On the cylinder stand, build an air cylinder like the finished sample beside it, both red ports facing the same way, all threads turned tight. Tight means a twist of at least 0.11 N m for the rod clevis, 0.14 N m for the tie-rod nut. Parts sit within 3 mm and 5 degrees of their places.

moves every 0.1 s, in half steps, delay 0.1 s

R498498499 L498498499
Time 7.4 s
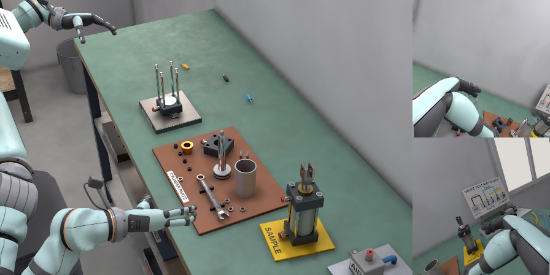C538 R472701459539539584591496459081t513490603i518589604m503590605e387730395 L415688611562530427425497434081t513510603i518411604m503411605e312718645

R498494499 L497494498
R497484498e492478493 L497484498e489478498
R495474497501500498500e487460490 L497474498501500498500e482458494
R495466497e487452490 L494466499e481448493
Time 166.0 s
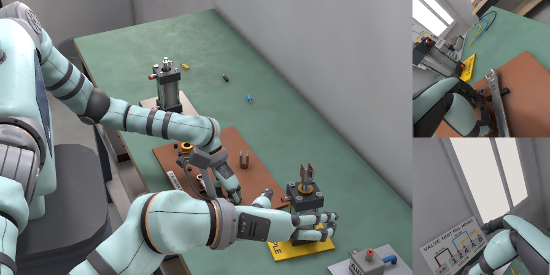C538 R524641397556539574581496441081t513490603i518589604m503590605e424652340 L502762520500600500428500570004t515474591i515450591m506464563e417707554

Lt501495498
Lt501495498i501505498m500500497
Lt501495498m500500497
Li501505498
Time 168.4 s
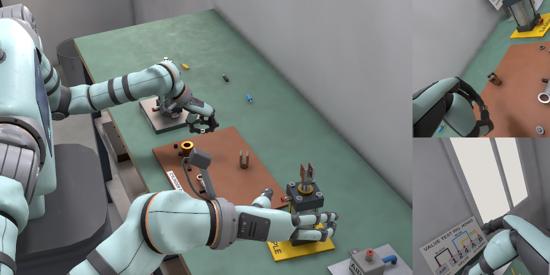C538 R524641397555539574581496441081t513490603i518589604m503590605e424652340 L486736563501600500401501486004t515473590i515452591m506463553e392710563

L478474557502466501500
L477474559502466501500
L477476559500464500500
L477476559500464500500
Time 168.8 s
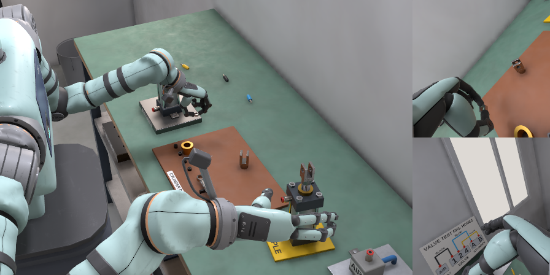C538 R524641397555539574581496441081t513490603i518589604m503590605e424652340 L482732575501600500407500463004t515473590i515452591m506463553e390710562

L477474559501466503500
L477474559502466501500
L477474559502466501500
L480474558500464500500
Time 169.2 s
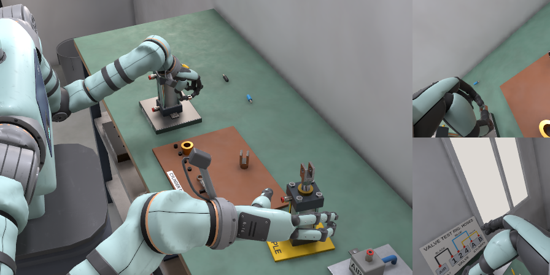C538 R524641397556539574581496441081t513490603i518589604m503590605e424652340 L477726589500600500423500437004t515473590i515452591m506463553e391710561

L480474558500464500500
L477476559502466501500
L477476559502466501500
L477474559502464501500
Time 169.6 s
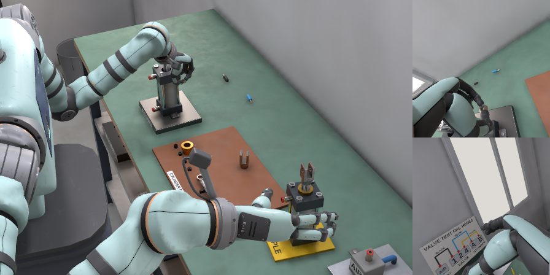C538 R524641397556539574581496441081t513490603i518589604m503590605e424652340 L473721601500600499440500420004t515473590i515452591m506463553e396710561

L479474560500464500500
L478480557500466500500
L483490545502468501500
L488502532502470501500
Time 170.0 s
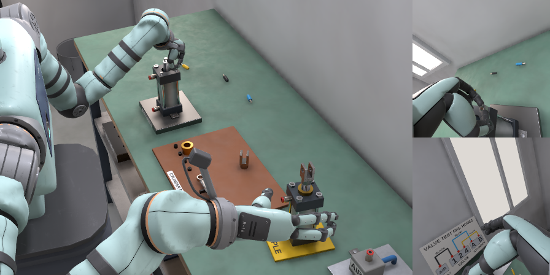C538 R524641397556539574581496441081t513490603i518589604m503590605e424652340 L468717614501600499464499407004t515473590i515452591m506463553e402709562

L492512518502478501500
L496512507502486501500
L499506502500492500500
hold
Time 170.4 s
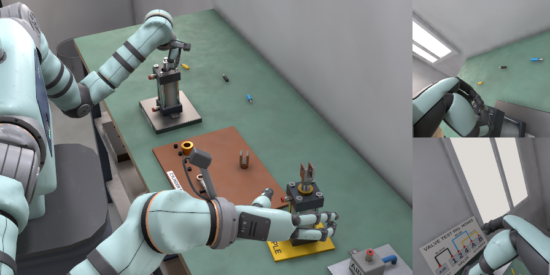C538 R524641397556539574581496441081t513490603i518589604m503590605e424652340 L466719618500600500481500402004t515473590i515452591m506463553e405708562

hold
L497506501502500501500
L497512501e485502505
L497514501
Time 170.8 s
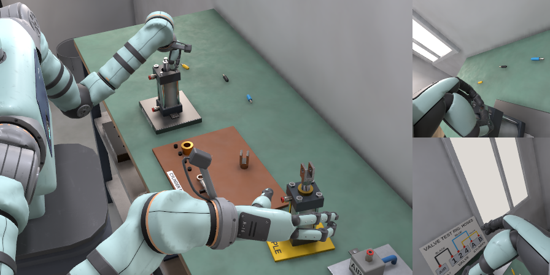C538 R524641397556539574581496441081t513490603i518589604m503590605e424652340 L467720618500600500482500402004t515473590i515452591m506463553e405708561

L497510501
L499504502
hold
hold
hold
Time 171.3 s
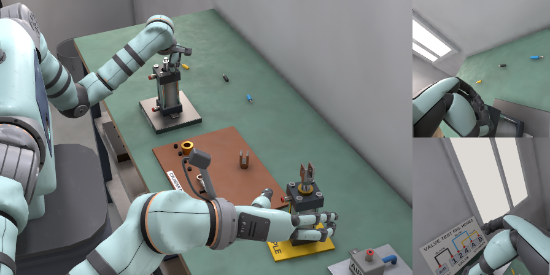C538 R524641397556539574581496441081t513490603i518589604m503590605e424652340 L466722618500600500482500402003t515473590i515452591m506463553e403708562

Lt501497498i501502498m500500501
Lt500502500i500496500m500500502
Lt500503500i500495500
Lm500500502
Lt501501500i499498500m500500502
hold
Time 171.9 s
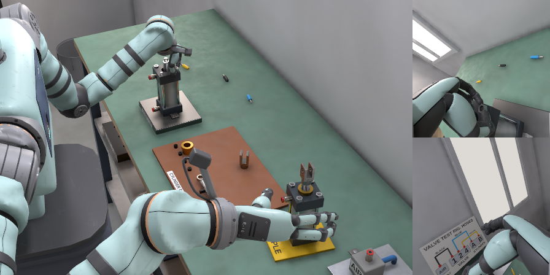C538 R524641397556539574581496441081t513490603i518589604m503590605e424652340 L467723618500600500482500402009t515476590i515447591m506463555e403709562

L497498501i500501500m500500502
Lt501497499i501504499
Lt500493498i501508498
Lt500490497i501510497m500500501
Lt498491498i501508498
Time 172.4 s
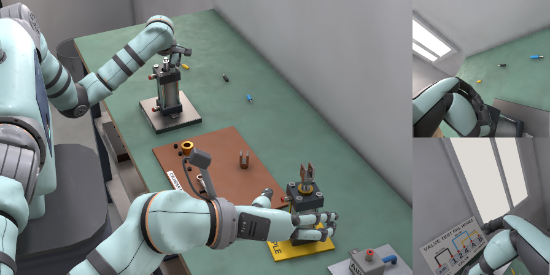C538 R524641397556539574581496441081t513490603i518589604m503590605e424652340 L466723618500600500482500402004t516474590i515452590m506463557e403709562

hold
hold
Lt499492497i502507497
Lt498491496i502508496
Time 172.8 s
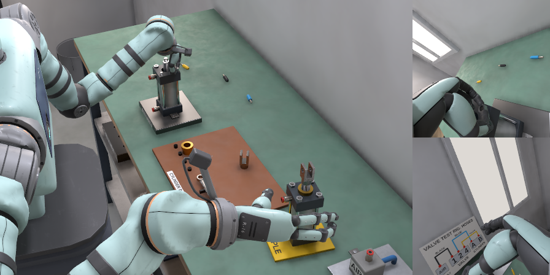C538 R524641397556539574581496441081t513490603i518589604m503590605e424652340 L467722618500600500482500402003t514473591i515452591m506463558e403709562

Li502508496
Lt499491496m500500501
Lt500490497i501508497
hold
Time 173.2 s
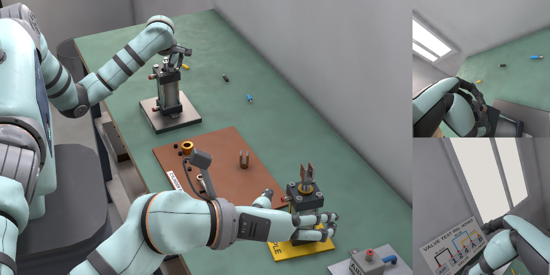C538 R524641397556539574581496441081t513490603i518589604m503590605e424652340 L467722618500600500482500402001t511472591i518453591m506463558e403709562

Lt497499500i503501500
Lt496502500i504497500
Li503496500
Lt500503499i501496499
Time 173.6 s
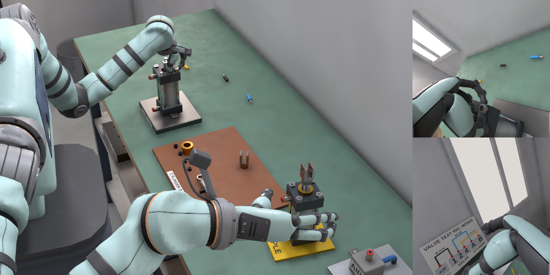C538 R524641397556539574581496441081t513490603i518589604m503590605e424652340 L466722618500600500482500402001t507472591i522454592m506463559e403709562

Lt505503500i496496500
Lt509503500i492496500
Lt509502500i492497500
Lt506499499i495501499
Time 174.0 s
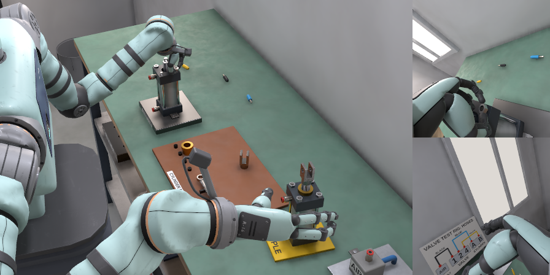C538 R524641397556539574581496441081t513490603i518589604m503590605e424652340 L466723618500600500482500402008t511476591i518448591m506463559e403709562

Lt503495498i499506498
Lt501491497i501510497
Lt499491497i502510497
hold
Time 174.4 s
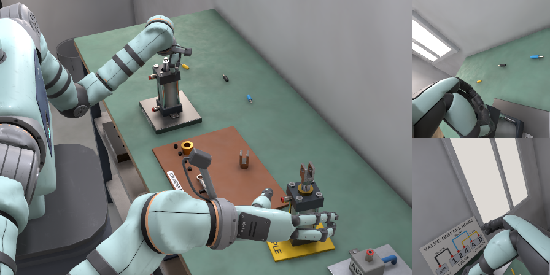C538 R524641397556539574581496441081t513490603i518589604m503590605e424652340 L466723618500600500482500402004t516473590i515452590m506463559e403709562

Lt498492497
hold
Lt499491497i501507497
hold
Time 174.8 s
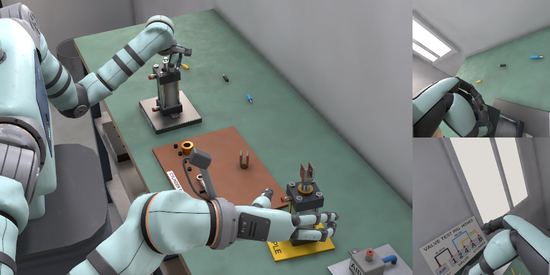C538 R524641397556539574581496441081t513490603i518589604m503590605e424652340 L466723618500600500482500402003t512473590i517453591m506463559e403709562

Lt499490497i501508497
hold
hold
Lt499499500i503501500
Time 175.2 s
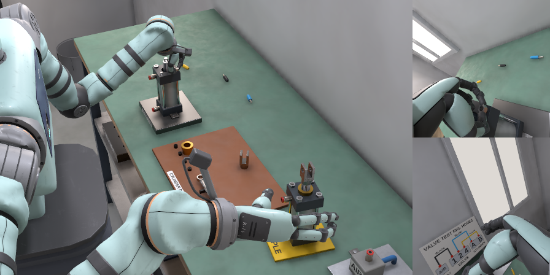C538 R524641397556539574581496441081t513490603i518589604m503590605e424652340 L467722618500600500482500402001t509471591i519454591m506463559e403709562

Lt498501500i504498500
Lt496502500i504497500
Lt498502500i502496500
Lt503503500i498496500
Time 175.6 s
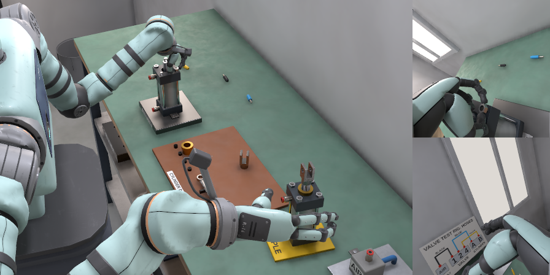C538 R524641397556539574581496441081t513490603i518589604m503590605e424652340 L466723618500600500482500402003t506472591i524452591m506463559e403709562

Lt508503500i494496500
Lt510503500i491497500
Lt507501499i493500499
Lt504497499i497504499
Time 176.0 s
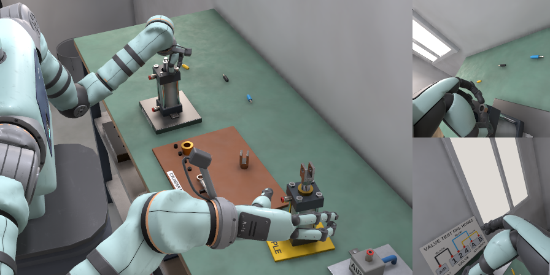C538 R524641397555539574581496441081t513490603i518589604m503590605e424652340 L466723618500600500482500402008t513476591i517448591m506463559e403709562

Lt501492498i500509498
Lt501490497i502510497
Lt499491497
hold
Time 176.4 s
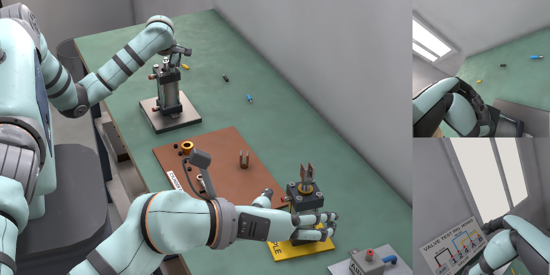C538 R524641397556539574581496441081t513490603i518589604m503590605e424652340 L466723618500600500482500402004t515474591i516452591m506463559e403709562

Lt498491497i501507497
Li501507497
Lt498491497
Lt498490496i502507496
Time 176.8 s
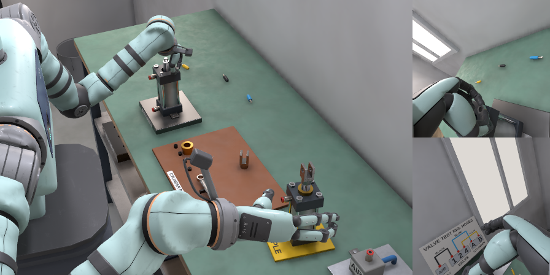C538 R525641397555539574581496441081t513490603i518589604m503590605e424652340 L467722618500600500482500402002t514473591i517453591m506463559e403709562

hold
Lt499490496i501507496
Li499507497
Lt496500500i502499501
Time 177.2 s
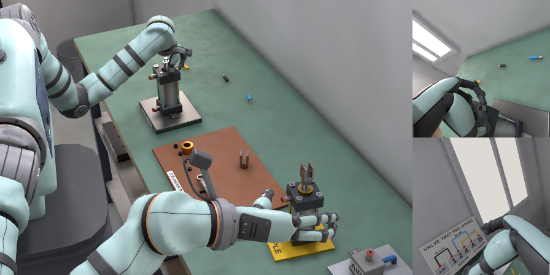C538 R525641397555539574581496441081t513490603i518589604m503590605e424652340 L467723618500600500482500402000t510471591i521455590m506463559e403709562

Lt495502500i503495501
hold
Lt500502499i499495500
Lt506503500i495496500
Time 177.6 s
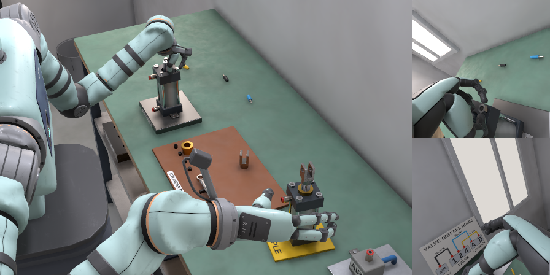C538 R524641397555539574581496441081t513490603i518589604m503590605e424652340 L466723618500600500482500402003t505473591i524451591m506463559e403709562

Lt510503500i492496500
Lt509502500i493498500
Lt505498499i496502499
Lt502494498i499508498
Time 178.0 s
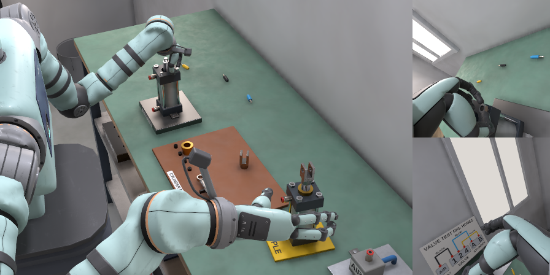C538 R524641397555539574581496441081t513490603i518589604m503590605e424652340 L466723618500600500482500402008t515476590i516447591m506463559e403709562

Lt501490497i501511497
Lt499491497
hold
Lt499492497i502507496
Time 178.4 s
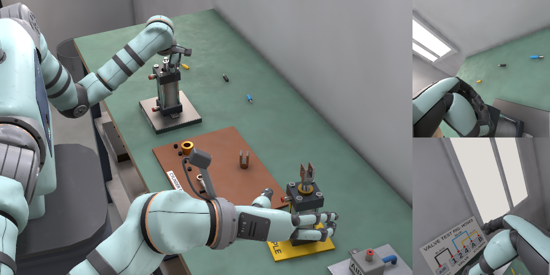C538 R524641397556539574581496441081t513490603i518589604m503590605e424652340 L466723618500600500482500402003t515473590i515452591m506463559e403709562

Lt499492497
Lt498491497
Li501508497
Lt499490497
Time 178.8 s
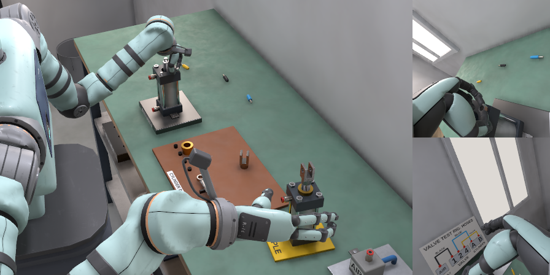C538 R524641397556539574581496441081t513490603i518589604m503590605e424652340 L466723618500600500482500402002t513473591i517453591m506463559e403709562

Li501508497
hold
Lt498499500i503501500
Lt497502500i503497500
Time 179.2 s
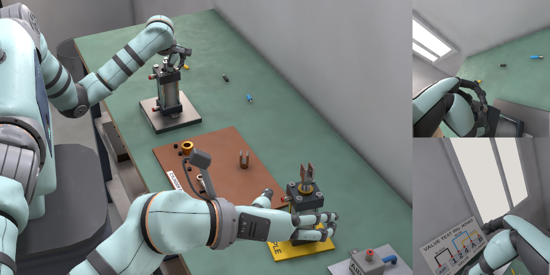C538 R524641397556539574581496441081t513490603i518589604m503590605e424652340 L466722618500600500482500402000t509471591i522455591m506463559e403709562

Lt496503500i503496500
Lt499502499i501496499
Lt504503499i497496500
Lt508503499i492496500
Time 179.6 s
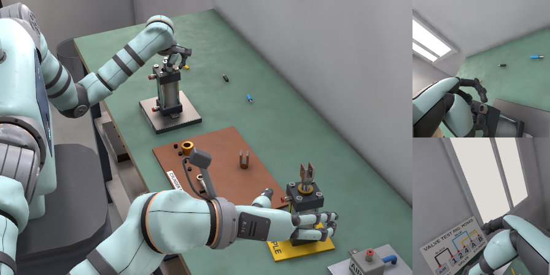C538 R524641397556539574581496441081t513490603i518589604m503590605e424652340 L466723618500600500482500402004t505473591i524451591m506463559e403709562

Lt509503500i491497500
Lt506500500i494500500
Lt503496499i498505498
Lt502491498i501510498
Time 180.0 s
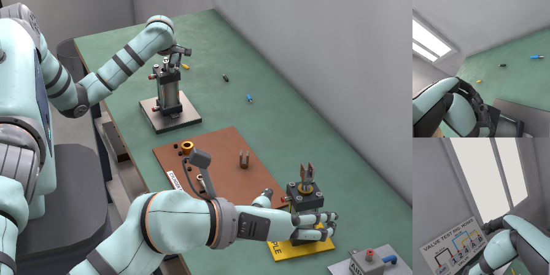C538 R524641397556539574581496441081t513490603i518589604m503590605e424652340 L466723618500600500482500402009t514476590i515447591m506463559e403709562

Lt501490497i502510497
Lt499491497
hold
Lt498492497i501507496
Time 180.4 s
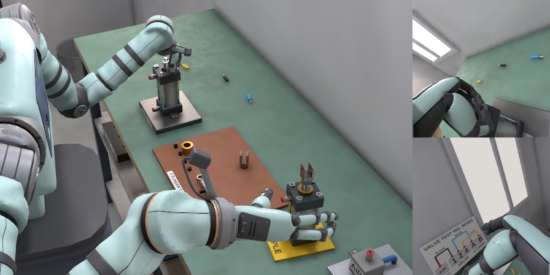C538 R524641397556539574581496441081t513490603i518589604m503590605e424652340 L466723618500600500482500402003t515473590i516452591m506463559e403709562

Lt499492497
Lt499491497i502508496
Lt499491497
Lt500490497
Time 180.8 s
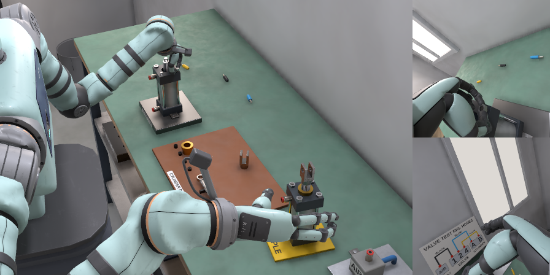C538 R524641397556539574581496441081t513490603i518589604m503590605e424652340 L466722618500600500482500402002t511472591i518453591m506463559e403709562

Lt501490497i499508497
hold
Lt497501500i503499500
Lt496503500i504496500
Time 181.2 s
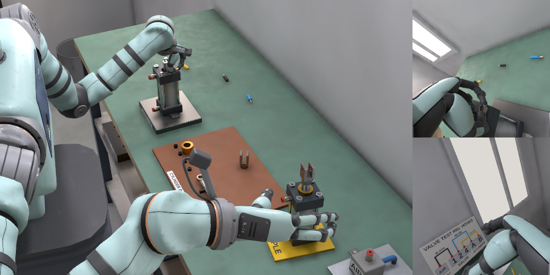C538 R524641397556539574581496441081t513490603i518589604m503590605e424652340 L466722618500600500482500402000t508471591i521455592m506463559e403709562

Lt498503500
Lt502503500i499495500
Lt507503500i494496500
Lt509503500i491497500
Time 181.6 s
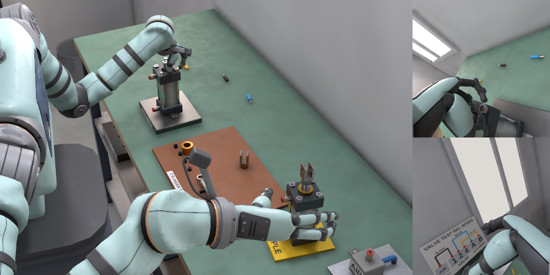C538 R524641397556539574581496441081t513490603i518589604m503590605e424652340 L466723619500600500482500402005t507474591i523450591m506463559e403709562

Lt508501499
Lt505498499i497503499
Lt502493498i500508498
Lt501490497i501511497
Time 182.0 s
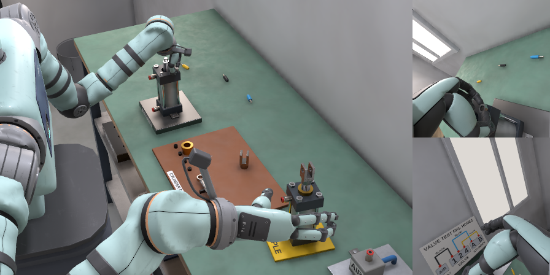C538 R524641397556539574581496441081t513490603i518589604m503590605e424652340 L466723618500600500482500402007t515475590i515449591m506463559e403709562

Lt499491497i501509497
hold
Lt499492497
Lt499491497i502508496
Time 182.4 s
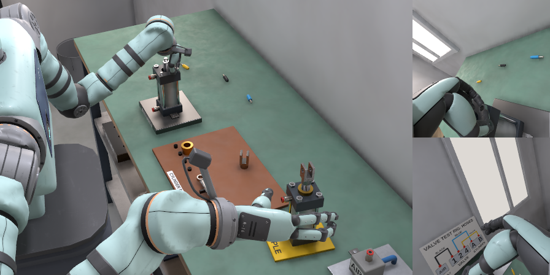C538 R524641397556539574581496441081t513490603i518589604m503590605e424652340 L466723618500600500482500402003t514473590i515452591m506463559e403709562

Lt498491497
Li502508496
Lt499490496
Li501508496
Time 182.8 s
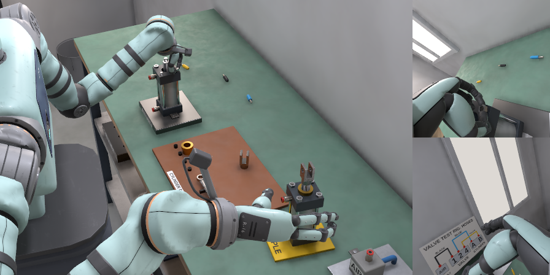C538 R524641397556539574581496441081t513490603i518589604m503590605e424652340 L467723618500600500482500402002t511473591i517453591m506463559e403709562

hold
Lt498499500i504500500
Lt497502500i504497500
Lt497503500
